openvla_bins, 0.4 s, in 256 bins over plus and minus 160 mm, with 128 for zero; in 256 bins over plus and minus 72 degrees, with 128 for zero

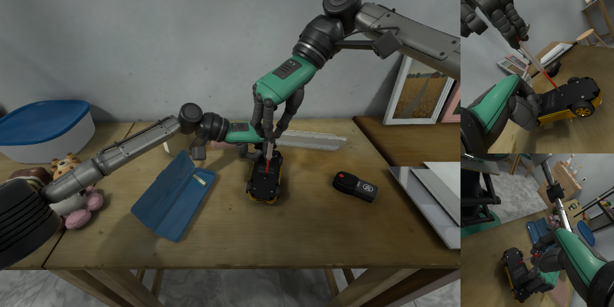R 86 -40 402, 0 75 66, -91 27 -31, 2, tips 15 39 125, 24 56 125, 6 57 125, -10 43 56, -22 42 51. L 94 16 532, 49 63 60, -87 38 32, 0, tips 21 -44 80, 17 -51 125, 6 -44 74, -10 -40 66, -22 -38 60. Base. Head 5 25. Camera 419, -2 -75 -66

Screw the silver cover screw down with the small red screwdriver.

127 128 129 128 127 127 0 128 128 128 128 128 128 128 128 128 128 128 128 128 128 128 128 128 128 128 128 128 0 128 128 128 128 128 128 128 128 128 128 128 128 128 128 128 128 128 128 128 128
